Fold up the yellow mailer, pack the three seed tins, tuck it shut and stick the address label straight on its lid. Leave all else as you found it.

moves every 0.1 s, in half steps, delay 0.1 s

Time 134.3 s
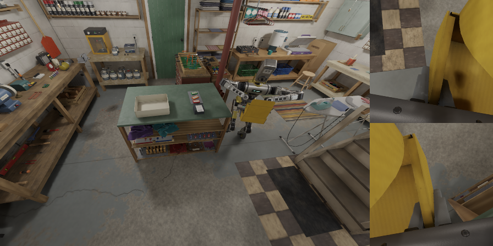C546 R660750527488588455403500524009e615684600 L717749513490588454403501524009e793685534

L498500501 B495500421
B495500423
B496500427
B496501432
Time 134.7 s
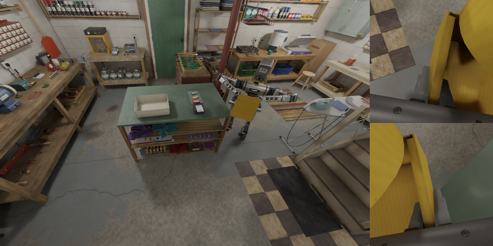C546 R641750546479588458410500544009e612684623 L694749520481588457410501543009e776685526

B496500439
B496500447
L500498500 B497500456
B498500466
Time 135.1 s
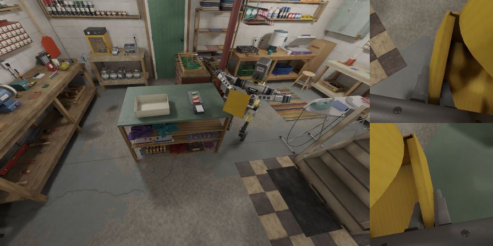C546 R629750565472588462419500559009e614684647 L676749530473588461418501558009e757685522

B499500477
R502500496 B500500489
L502500499
hold
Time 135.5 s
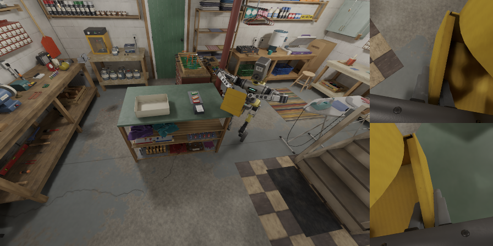C546 R625750571470588464422500563009e616684656 L671749534471588463422501562009e749685521

hold
hold
R500500500 L500500500 B501500501
B504500509
B509500519
